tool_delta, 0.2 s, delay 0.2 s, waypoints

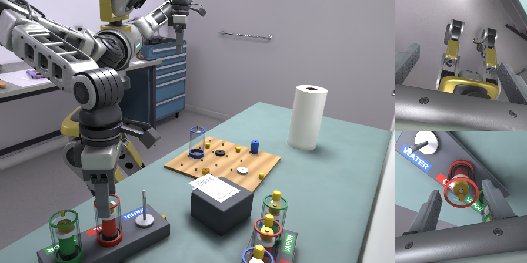R -150 350 486, 0 100 0, 10 0 -99, 58. L -61 188 1259, 0 100 0, 0 0 -100, 110. Base. Camera 476, 2 39 92, 100 -5 0

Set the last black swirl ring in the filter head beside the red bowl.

R525465442500500446499 L500500500 B500500500
